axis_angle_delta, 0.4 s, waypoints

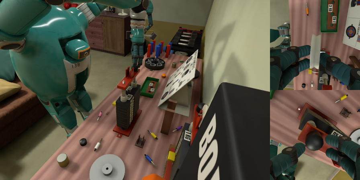R 462 0 331, 2 -12 -99, 57 -82 11, 30, tips 0 -24 145, 12 23 147, -12 24 147. L 413 213 414, -4 0 -100, 100 -1 -4, 9, tips 0 13 145, 12 -13 146, -12 -13 146. Base. Camera 675 -569 623, -28 75 -60, 93 37 4

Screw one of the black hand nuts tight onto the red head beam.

right position: 0.0 -0.1 0.1; rotation: -0.01 0.10 1.00 54.6; gripper: 3.2; thumb: 0.0 -0.2 0.0; index: 0.0 0.1 0.0; middle: 0.0 0.0 0.0
left position: 0.0 0.0 0.0; gripper: 0.0; thumb: 0.0 -1.5 -0.6; index: 0.0 1.3 -0.5; middle: 0.0 1.1 -0.4
base: 0.0 0.0 0.0
